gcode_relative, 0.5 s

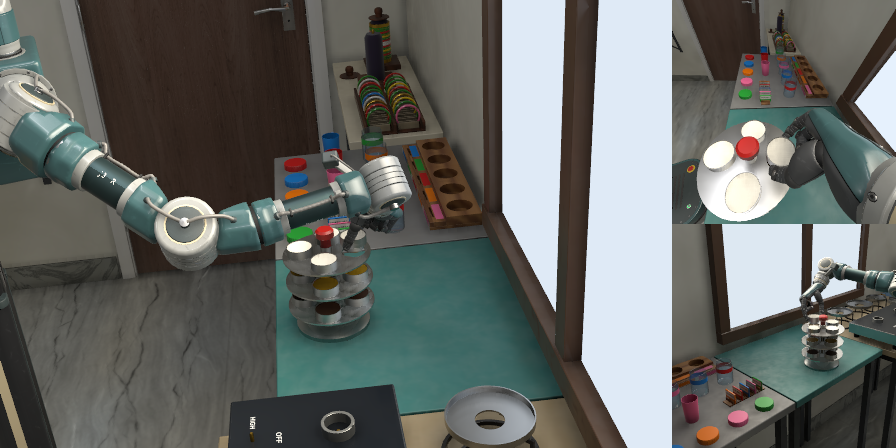R 579 -273 985, -36 33 -87, 67 74 0, 28, tips 15 17 124, 16 75 125, 6 45 63, -10 43 56, -22 42 51. Base. Camera 125 -1631 1745, 26 85 -46, 94 -34 -9

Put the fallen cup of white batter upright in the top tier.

G91 G1 X-0.9 Y1.6 Z-10.9 A0.0 B0.0 C0.0 S12.4
